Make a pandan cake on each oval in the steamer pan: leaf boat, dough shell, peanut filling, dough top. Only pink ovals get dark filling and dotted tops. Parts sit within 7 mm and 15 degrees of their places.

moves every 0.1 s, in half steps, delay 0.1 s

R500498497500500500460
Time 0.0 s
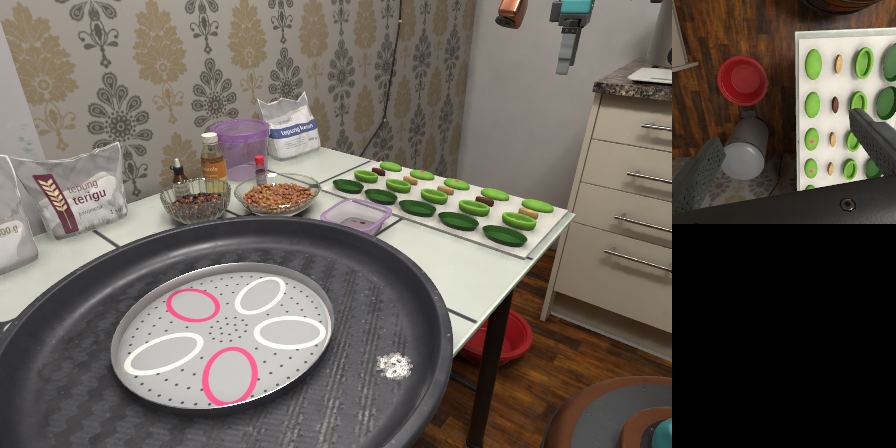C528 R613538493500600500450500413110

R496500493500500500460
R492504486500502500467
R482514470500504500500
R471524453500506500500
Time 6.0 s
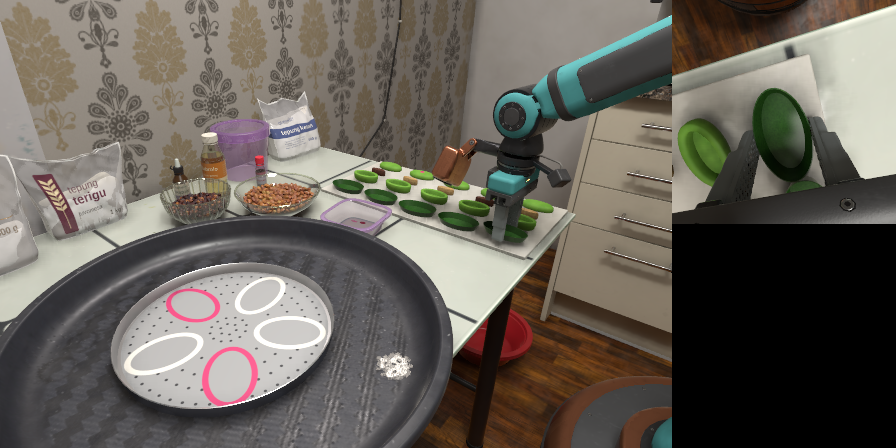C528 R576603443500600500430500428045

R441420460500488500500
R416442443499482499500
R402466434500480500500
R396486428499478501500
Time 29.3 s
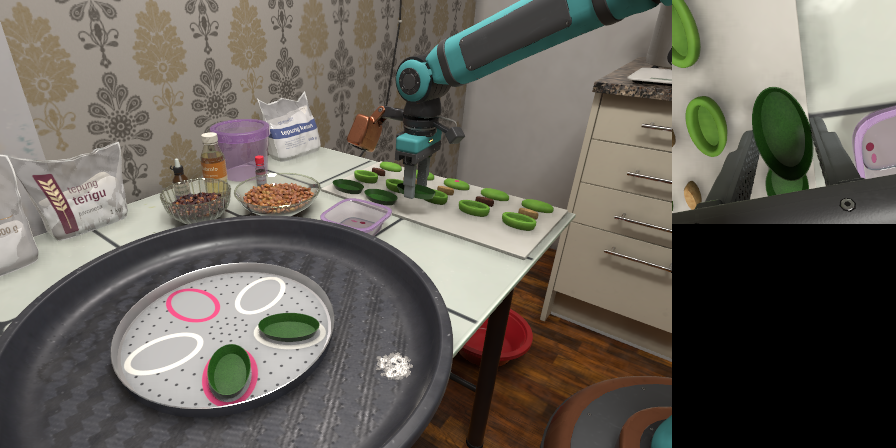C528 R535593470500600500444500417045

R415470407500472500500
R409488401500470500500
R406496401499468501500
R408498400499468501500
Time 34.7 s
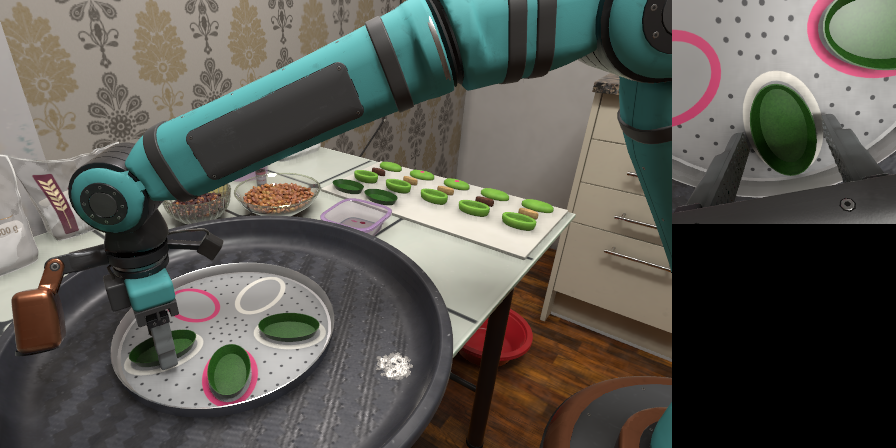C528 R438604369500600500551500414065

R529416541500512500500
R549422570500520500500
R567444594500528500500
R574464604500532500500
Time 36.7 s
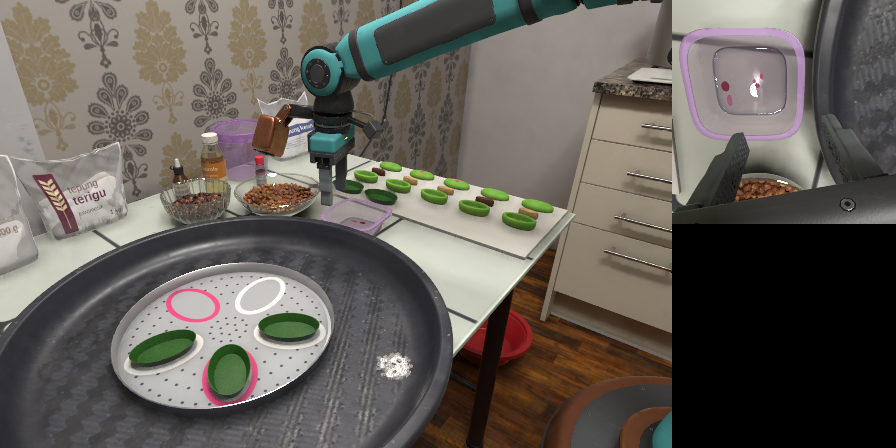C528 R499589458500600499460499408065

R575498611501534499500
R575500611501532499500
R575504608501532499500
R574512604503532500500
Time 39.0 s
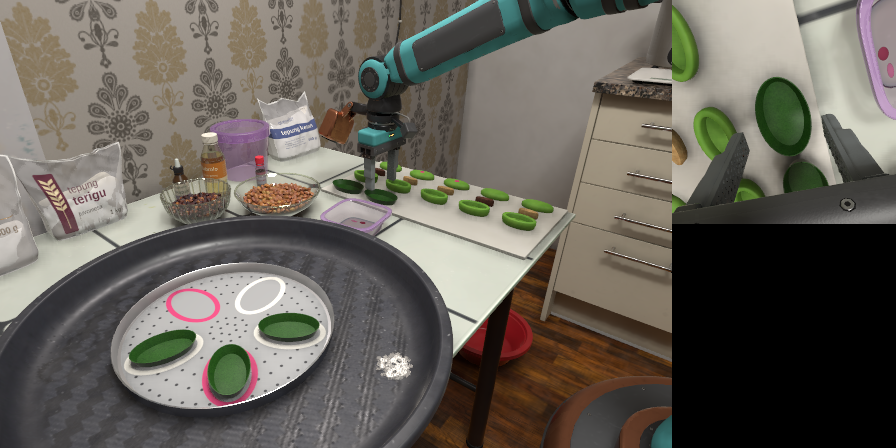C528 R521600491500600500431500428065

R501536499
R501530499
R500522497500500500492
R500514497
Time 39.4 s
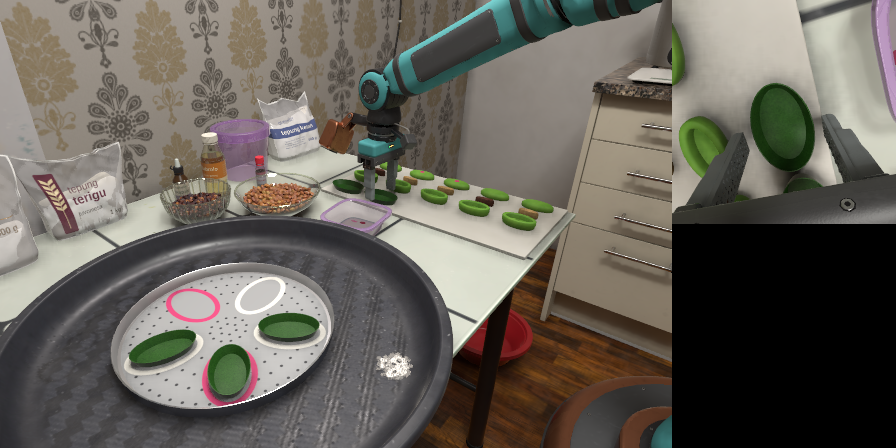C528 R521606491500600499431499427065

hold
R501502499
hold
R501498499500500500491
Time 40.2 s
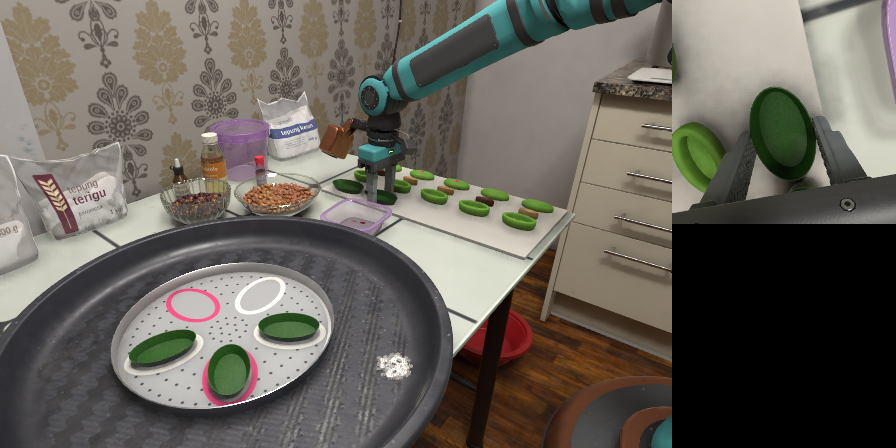C528 R521608491500600499431499427050

hold
hold
hold
hold
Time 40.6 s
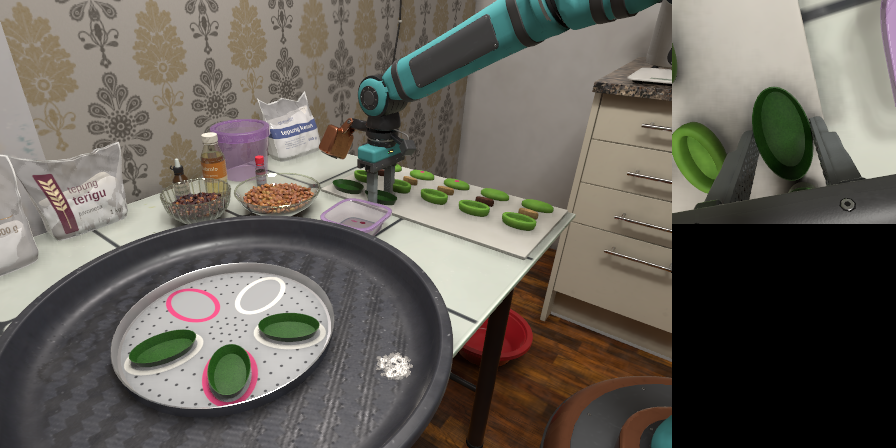C528 R521608491500600500431500427045

hold
R501488499
R500474497500500503496
R499448496500502503509
R494428489501504501500
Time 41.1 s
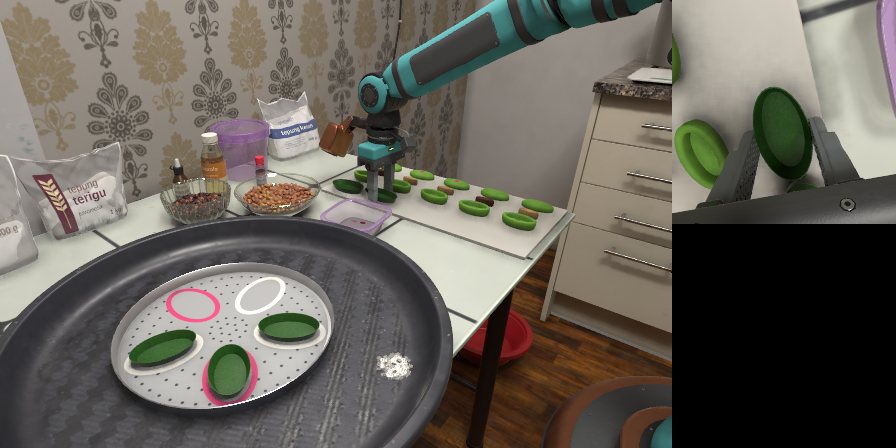C528 R521604490499600500431499428044

R481416466500514500500
R464418437500522500500
R447440412500532500500
R439464398500538500500
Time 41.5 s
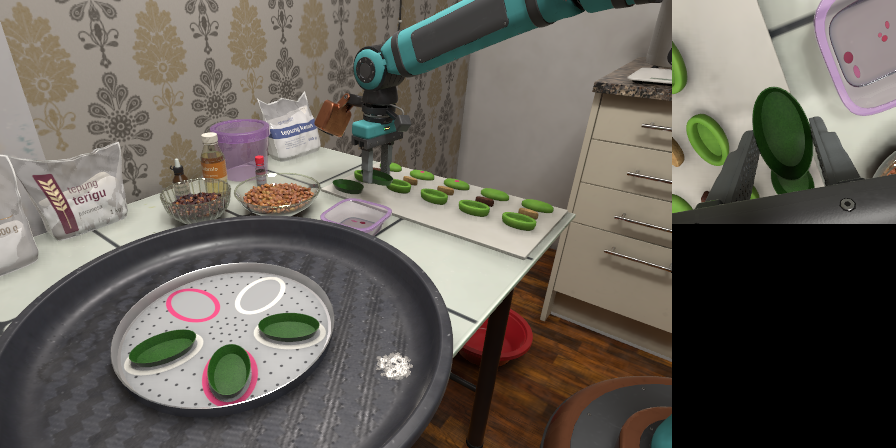C528 R516591482499600500423500436045

R435486390499542499500
R433494389500542500500
R433498389499542501500
R435498388499542501500
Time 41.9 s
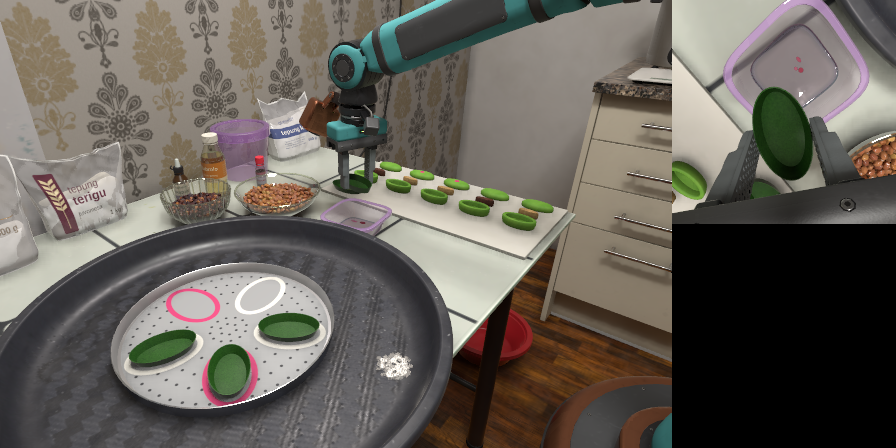C528 R504589463500600501409500458045

R433498389499544501500
R433496389500544500500
R433496389500542500500
R433496389499542501500
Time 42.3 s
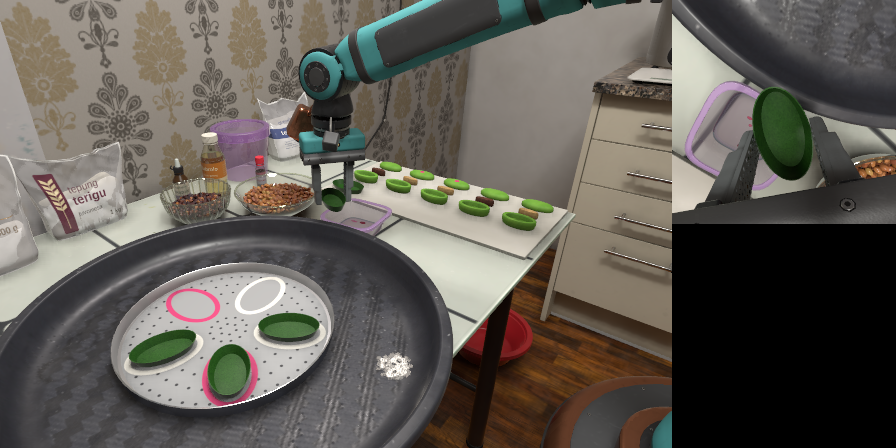C528 R492589443500600501401500484045

R433498389499542501500
R433498389499542501500
R433502389499542501500
R435506390499542501500
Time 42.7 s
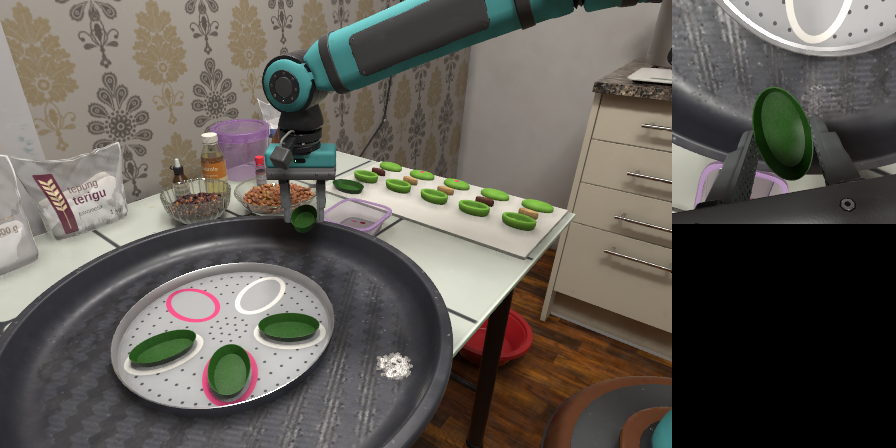C528 R479589424500600501400500510045

R437514393499542501500
R440524399500540500500
R451538416500532500500
R464548440499524499500
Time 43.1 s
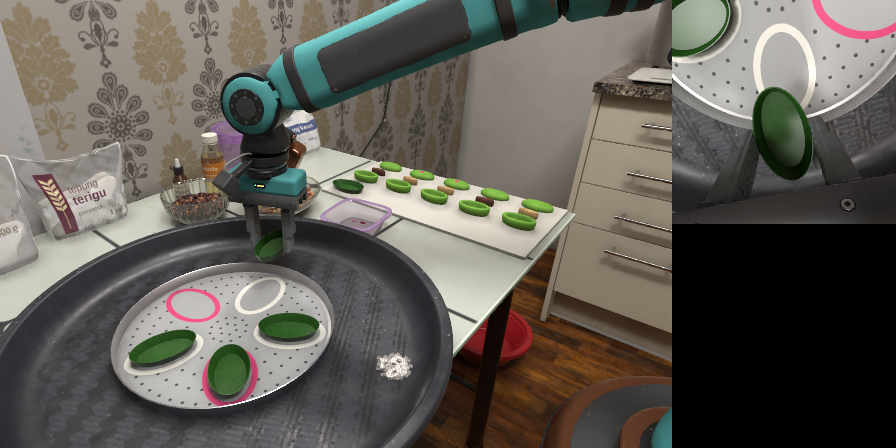C528 R468594406500600501406500534045

R481544466
R493532484499506501500
R500518494
hold
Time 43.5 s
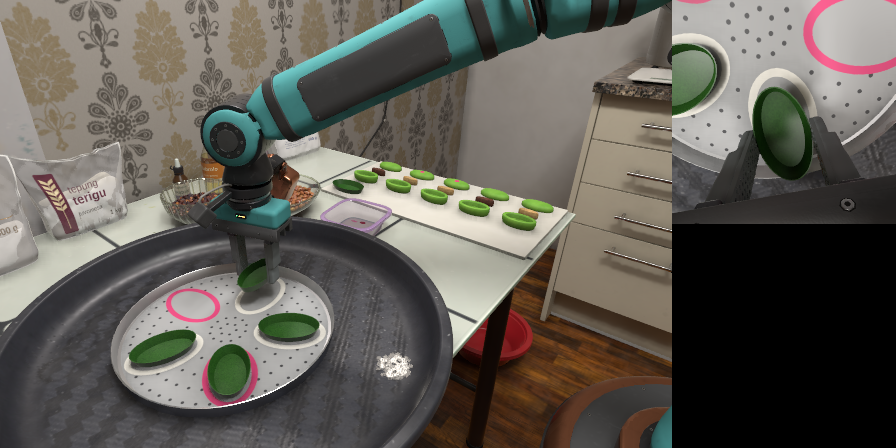C528 R466601401500600500408500539045

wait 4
R503496503
R504496504
hold
hold
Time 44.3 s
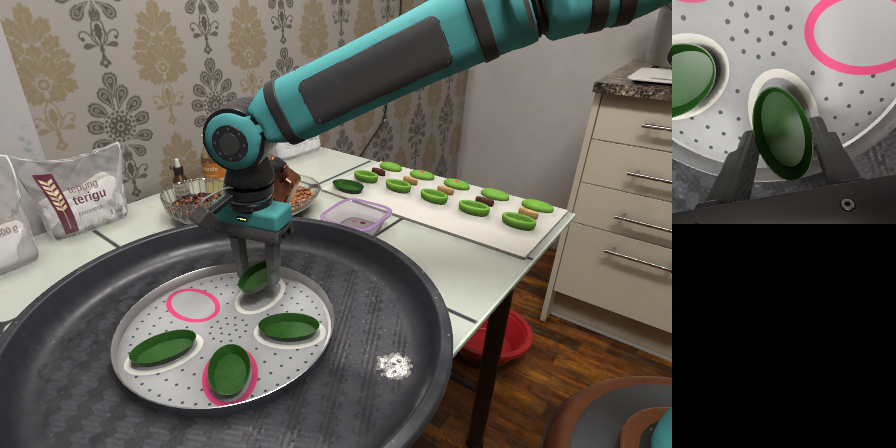C528 R466601401500600500408500539045

hold
R503510500
R501522501499498499500
R501530501
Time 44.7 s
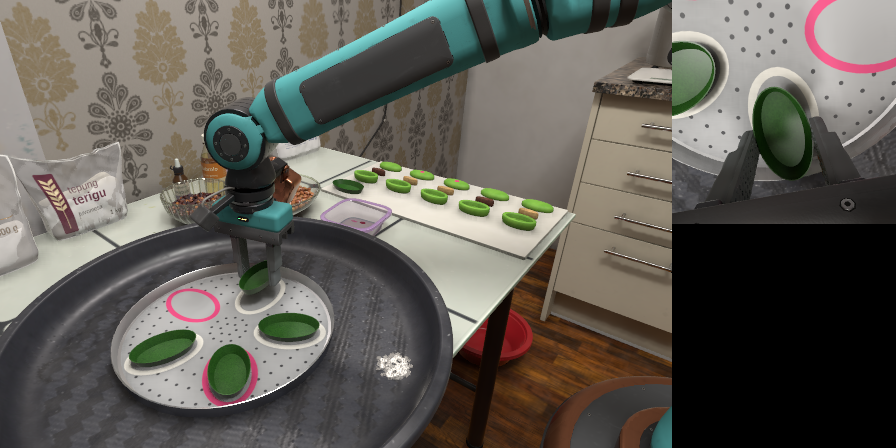C528 R466603401500600500408500539045

R500530500
R501522499
R503514500
R501506501
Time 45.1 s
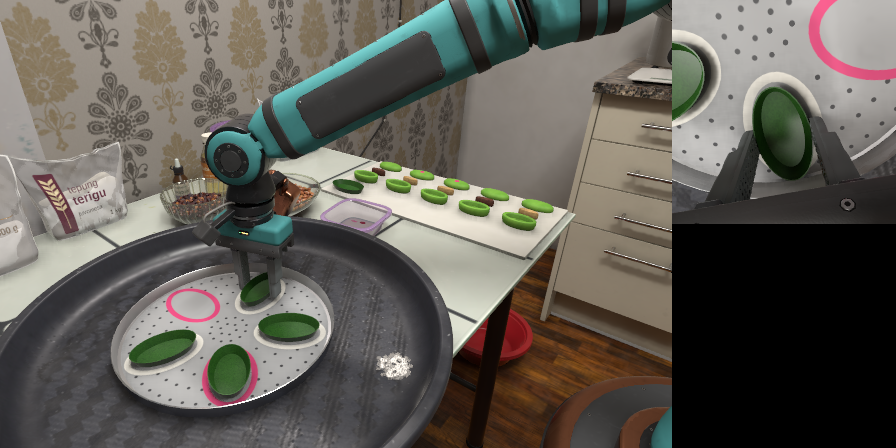C528 R466607401500600500408500538045

R501500501499498501520
hold
R503498500
hold
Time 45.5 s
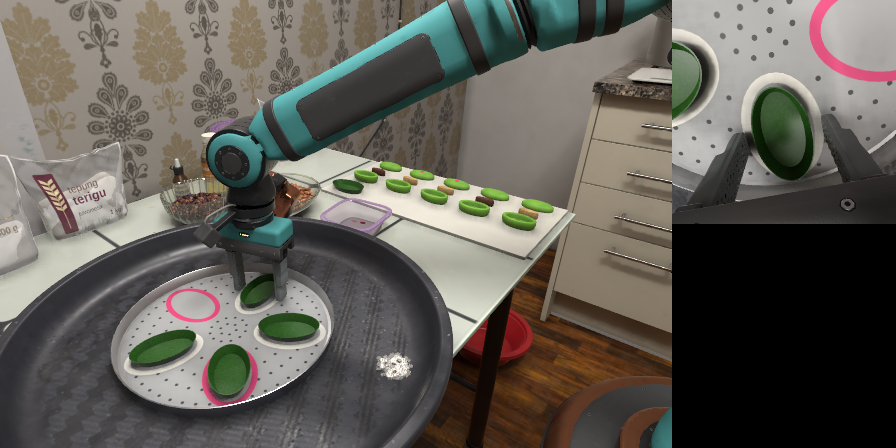C528 R466608401500600499407500538065

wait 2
R501486501
R503472503
R504444507
R508424517500496500500
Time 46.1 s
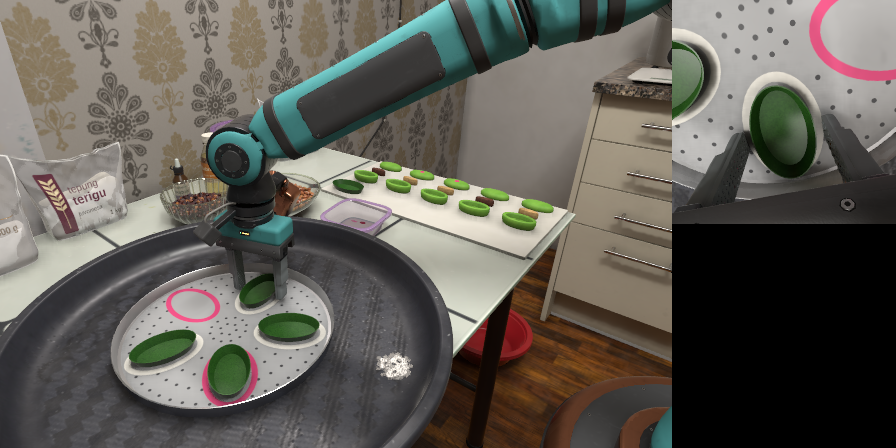C528 R466605402500600499407500538065

R518416547500484500500
R529422578501474501500
R539444605501464501500
R543464618500460500500
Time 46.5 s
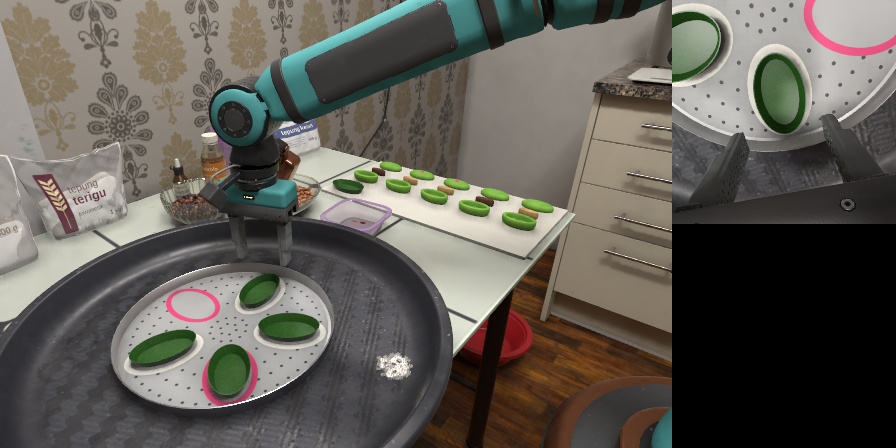C528 R469592411500600500404500528065

R545484624501458499500
R547494628501458499500
R547496628501458501500
R547496628501458501500
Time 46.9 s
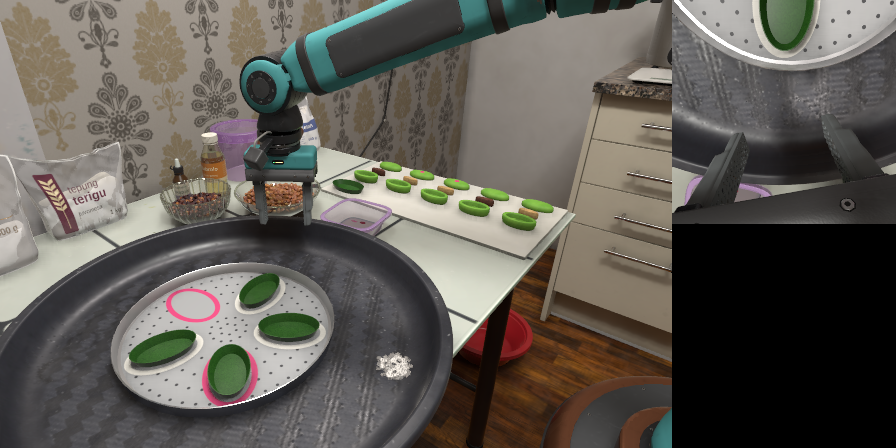C528 R477589432500600500400500502065

R547496625501458501500
R547498625503458500500
R547498625503458500500
R545498626501458499500
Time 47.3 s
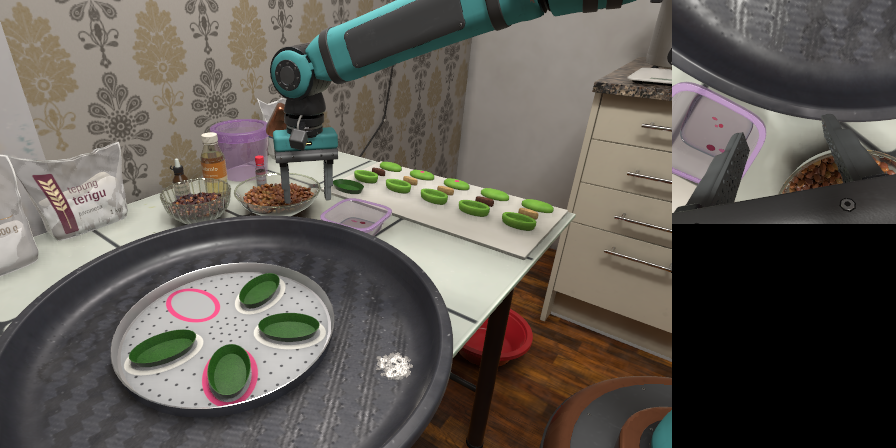C528 R485589455500600500403500476065

R544498625500458500500
R544498625500456500500
R545498624501456501500
R547498625503458500500
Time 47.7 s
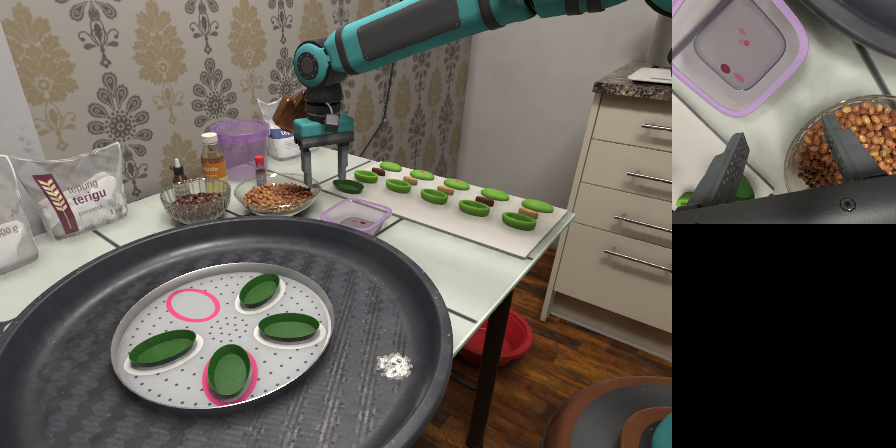C528 R493589477500600499413499451065

R545504624503458500500
R543512618501460499500
R536530597500466500500
R526542572500476500500
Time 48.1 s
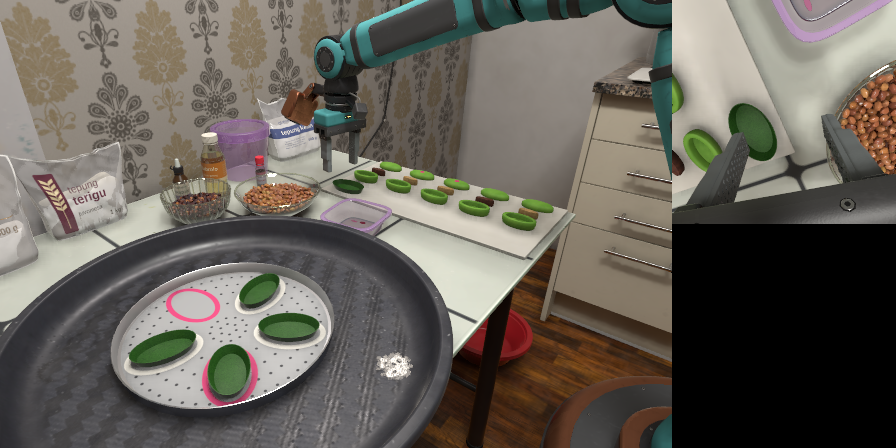C528 R501591499500600500428500431065

R517544543503486500500
R507534518
R503518503
R501506499500500500500
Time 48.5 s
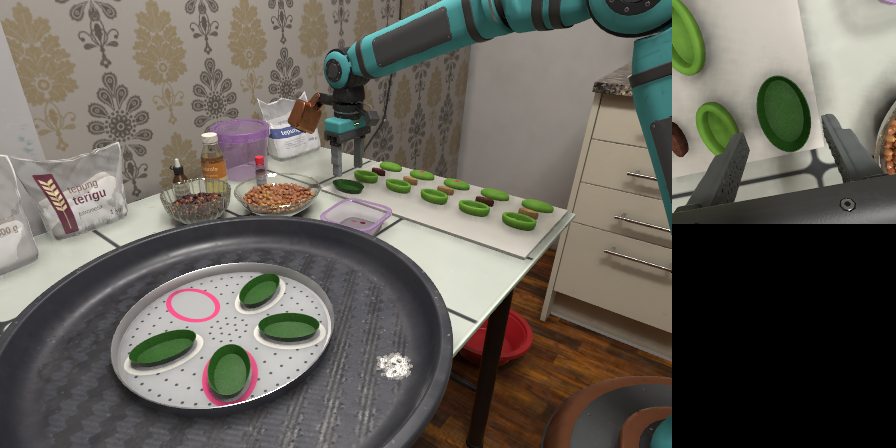C528 R503598507500600500434500425065

hold
hold
R500496497
hold
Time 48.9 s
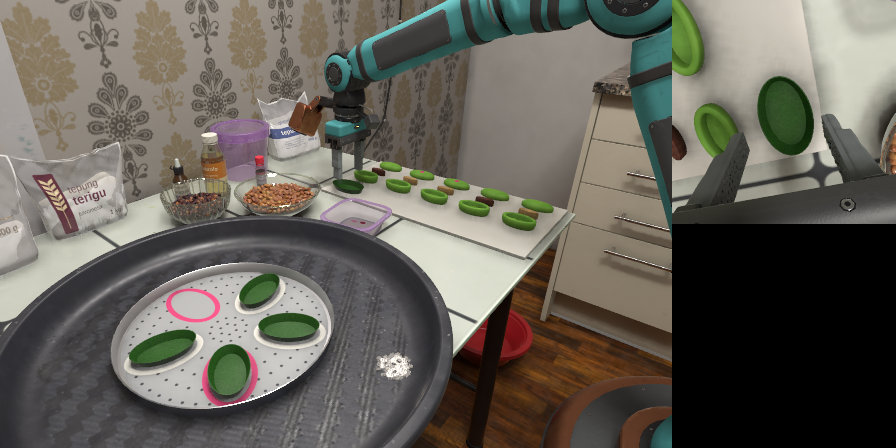C528 R503599507500600500434500425065

hold
R499496496
R499496493
hold
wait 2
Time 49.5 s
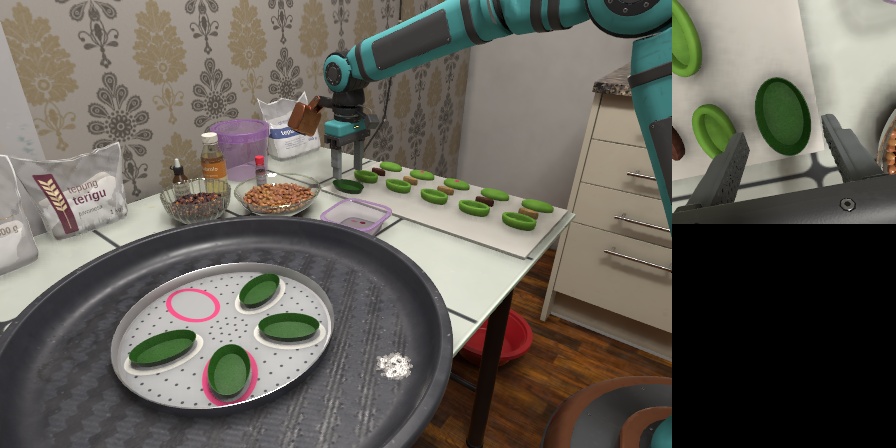C528 R503599506500600500434500425065

R501510499
R501524499500498500500
R500536500
R500536500
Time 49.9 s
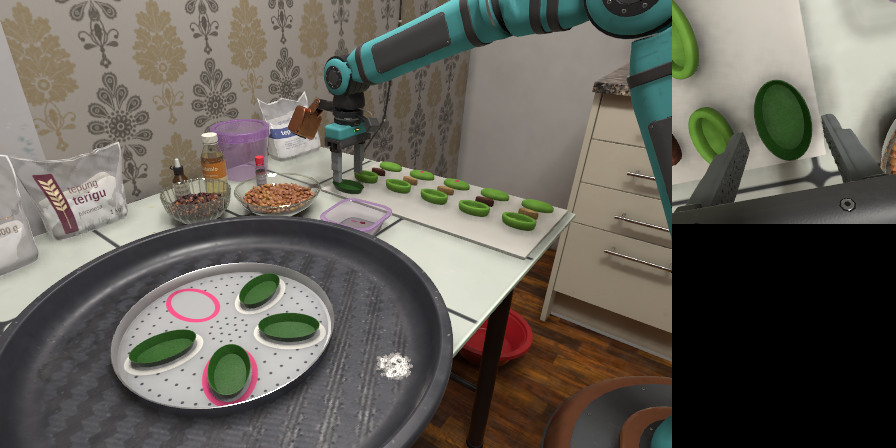C528 R503602507500600500435500424065

R501530499
R503522497500500500492
R501514499
hold
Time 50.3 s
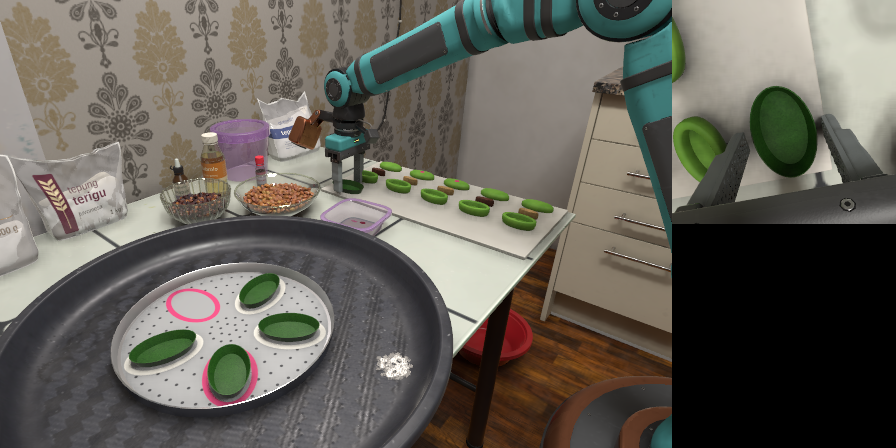C528 R503607507500600500435500424057

R499502499
R500498497
R500498497500500500491
hold
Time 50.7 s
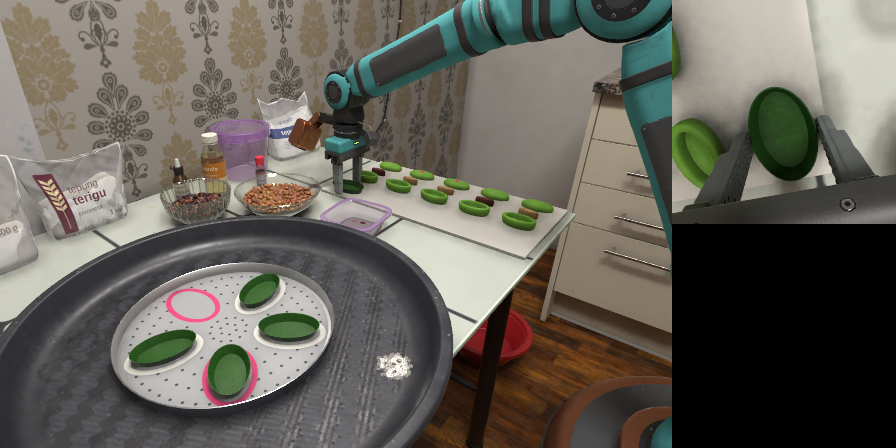C528 R503608507500600500435500424052

hold
hold
R501496499501500499492
hold
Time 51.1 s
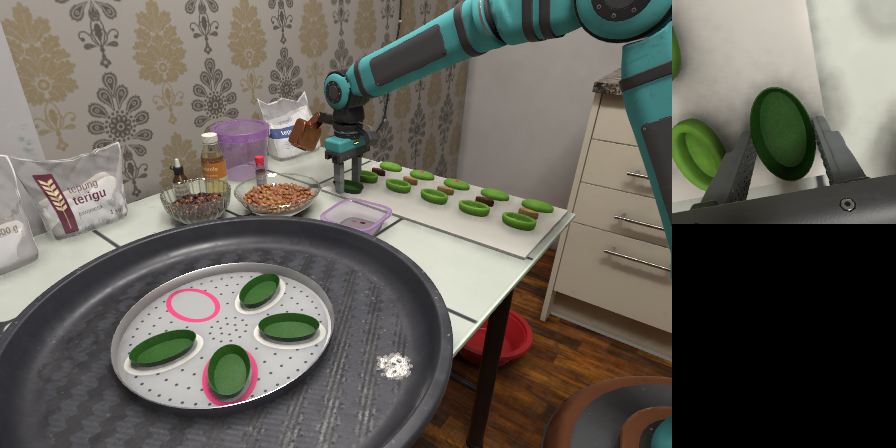C528 R503608507500600500435500424048

hold
R500498497
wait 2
R500488497499500501496
R500474497500500503509
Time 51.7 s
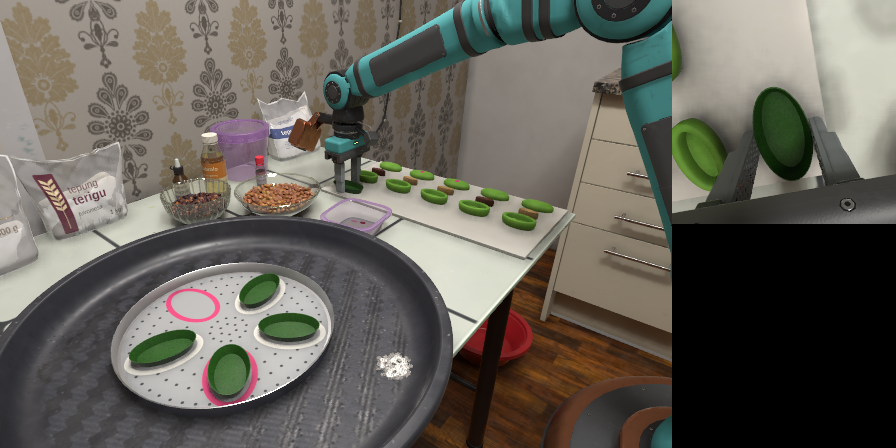C528 R503608507500600500435500424044

R499448496
R494426489
R482416464
R467420437
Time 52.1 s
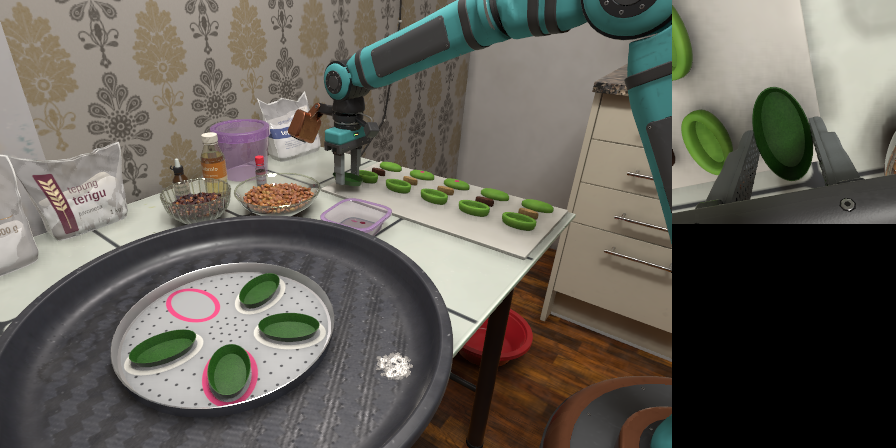C528 R502599506499600500435499424045

R451440410
R442464395
R439486386
R438494385
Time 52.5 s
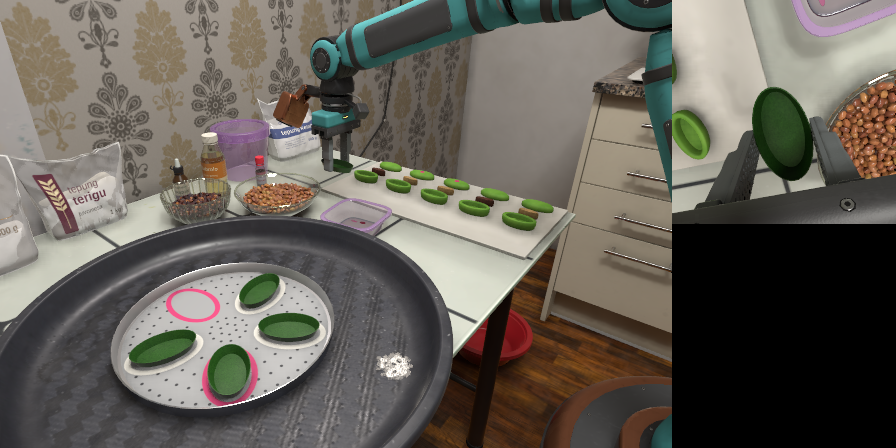C528 R494590491499600500435500424045

R439496386
R439496386
R439498386
R438498385
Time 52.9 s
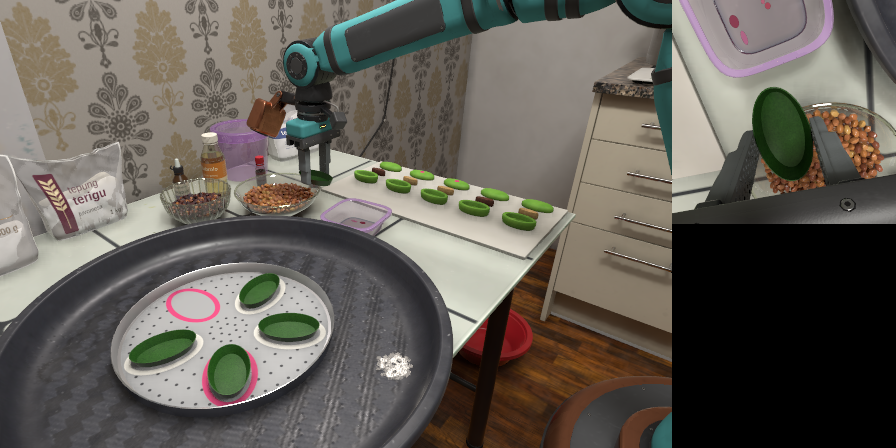C528 R483589471500600501435500424045

R438498385
R439498386
R439496386
R439498386
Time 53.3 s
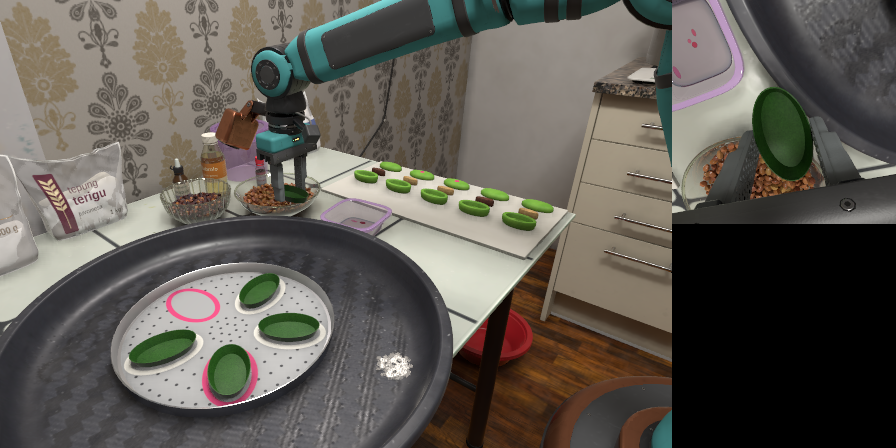C528 R471589450500600501435500424045

R437498388
R437498388
R437498388
R439496386
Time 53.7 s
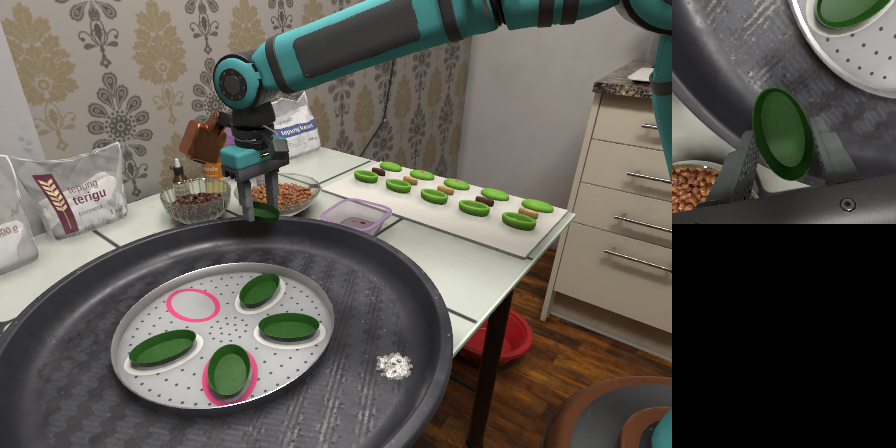C528 R460590431500600501435500424045

R439498386
R440504388
R440516390
R444526398
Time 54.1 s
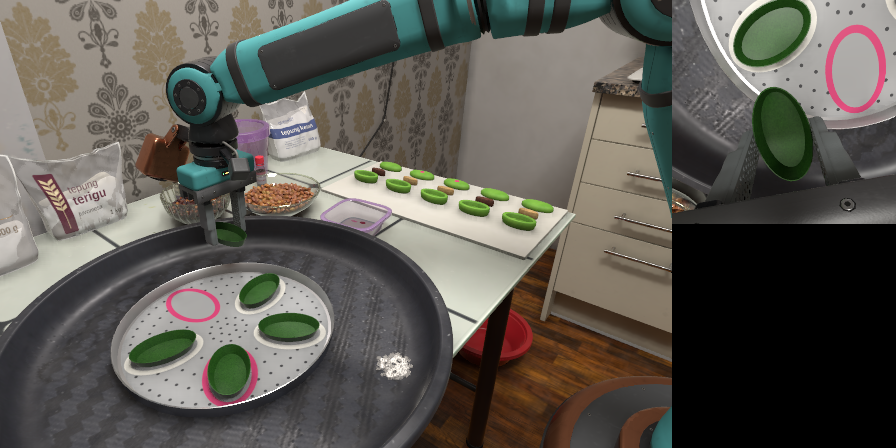C528 R448590410500600501435500424045

R456538418
R468546439
R483542466
R493532484
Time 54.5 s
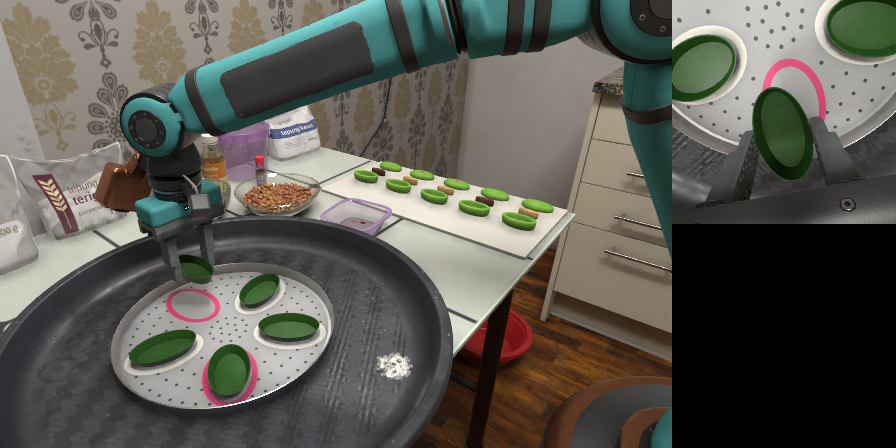C528 R440597396500600501435500424045

R499516496
hold
R503498500
hold
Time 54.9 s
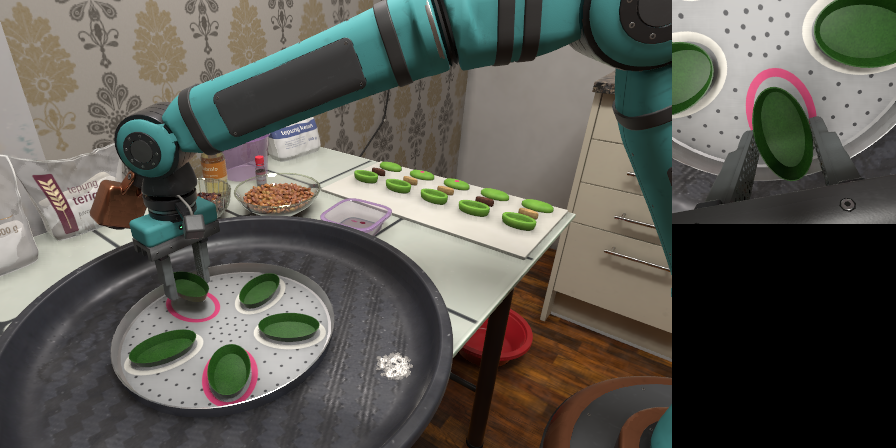C528 R440601395499600500435500424045

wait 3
R504498504
hold
R504498504
hold
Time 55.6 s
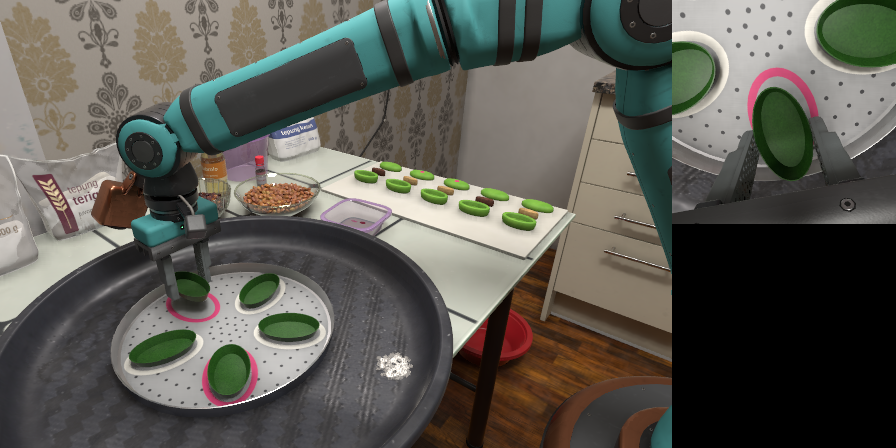C528 R440601396499600500435500424045

hold
R501508501499500499500
R501520501
R501530501
R503528500
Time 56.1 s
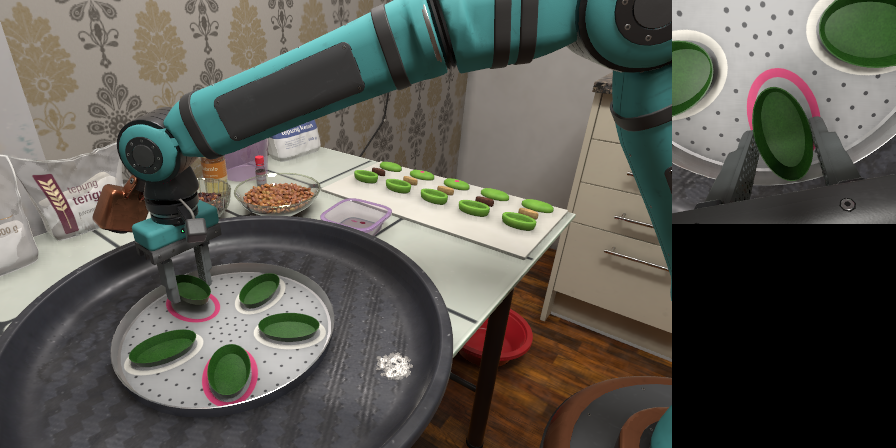C528 R440604396500600500435500424045

R503520500500502500500
R503512500
R501506501
R501500501500500500520
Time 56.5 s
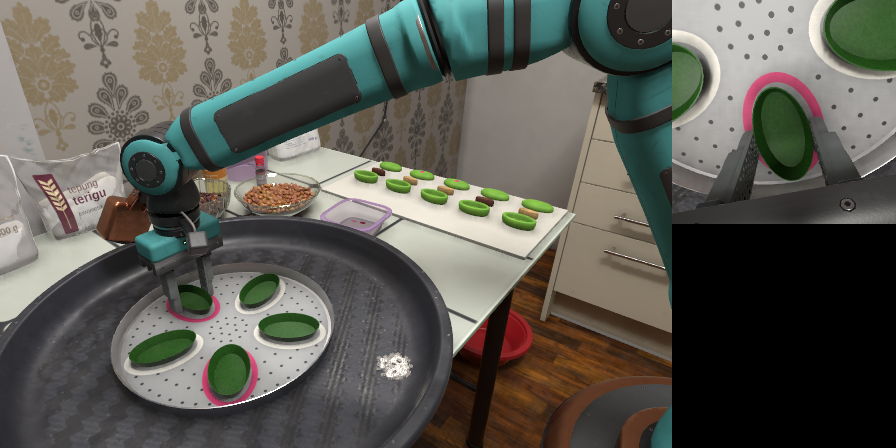C528 R440608396500600500434500425045

hold
hold
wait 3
R501486499
R503472500
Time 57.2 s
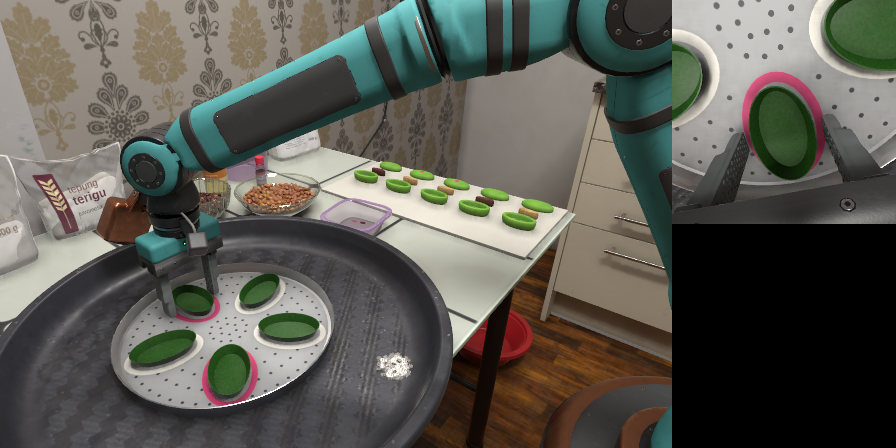C528 R440608396501600500434500425065

R508446503
R520424509
R548416520
R579422532
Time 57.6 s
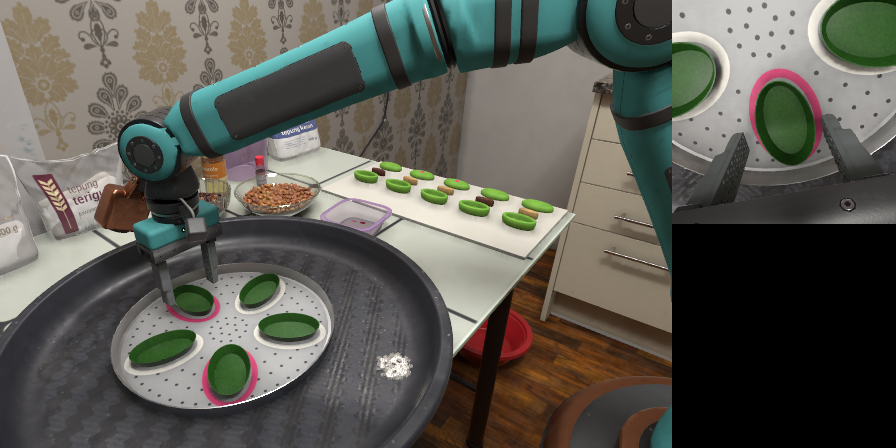C528 R442599396500600500434500425065

R607444544
R618464549500500500484
R624484552
R625492554
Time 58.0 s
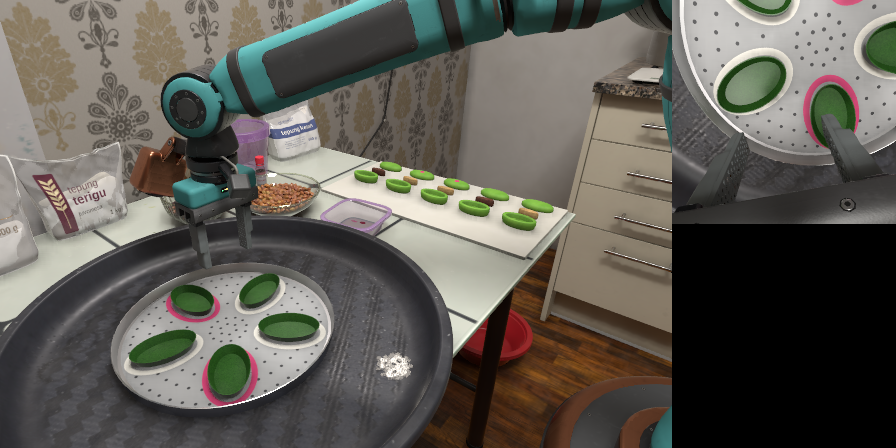C528 R460590404500600500434500425049

R627496552
R625496551
R625498551
R625498551
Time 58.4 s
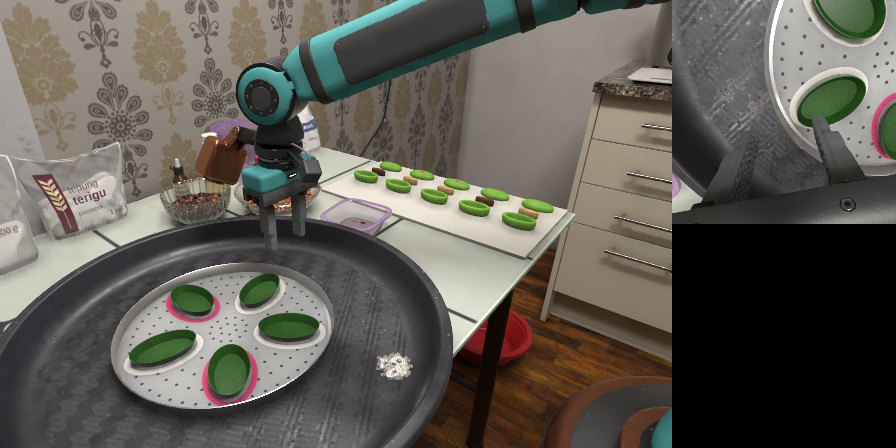C528 R482589413500600499434500425049

R627498552
R627496552
R627496552
R624496552
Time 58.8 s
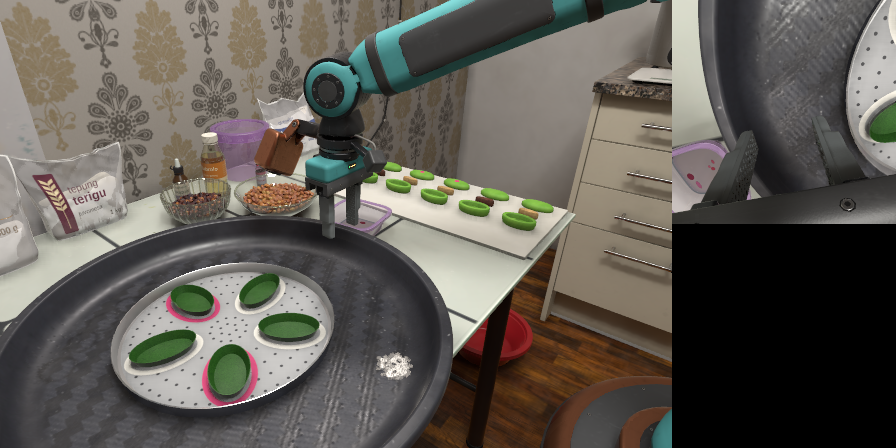C528 R504589422500600499434499425049

R624498552
R624498552
R625498551
R625498551
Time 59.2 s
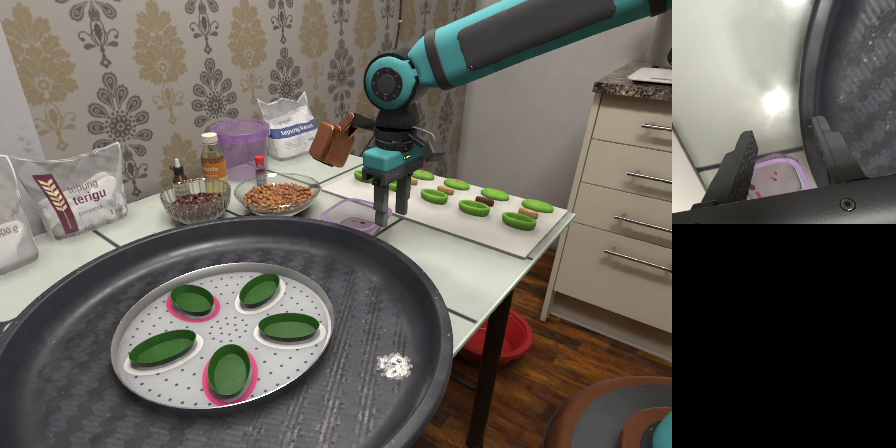C528 R526589431500600499434499425049

R625498551
R625498551
R624496552
R624496552
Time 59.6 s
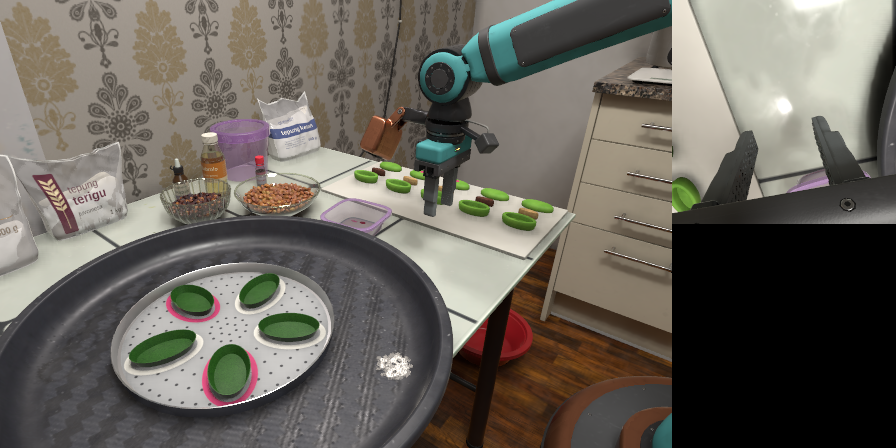C528 R548589440500600499434499425049

R625496554503500500500
R625498554
R625504551
R618512549
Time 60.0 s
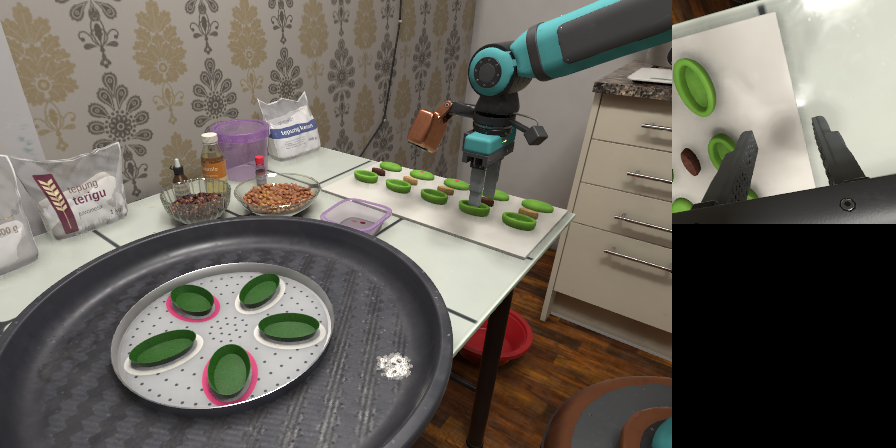C528 R570589449499600500434499425049

R599530541
R576542532
R544544519
R523534509
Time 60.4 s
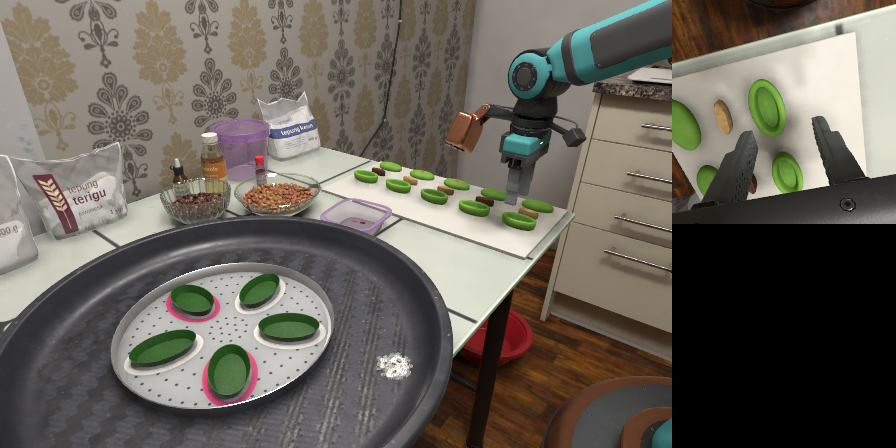C528 R587595456499600500434499425049

R506518503
R503508500
hold
hold
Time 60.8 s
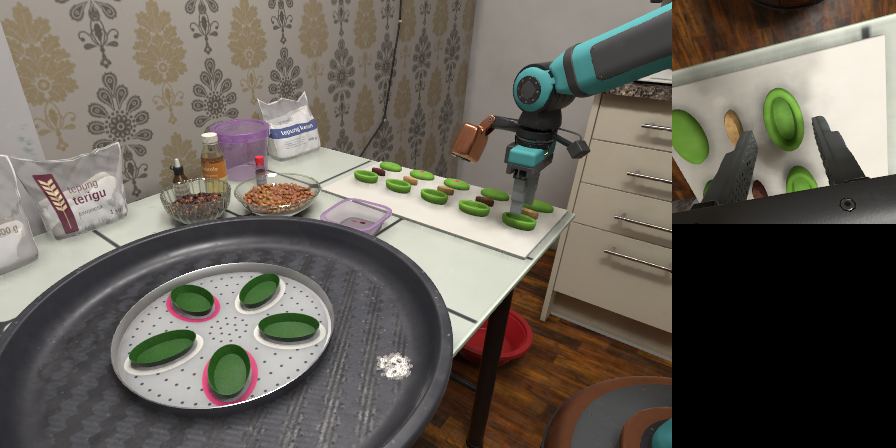C528 R588599457500600500434500425049

hold
hold
hold
R500498497
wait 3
R500508500
R500516500
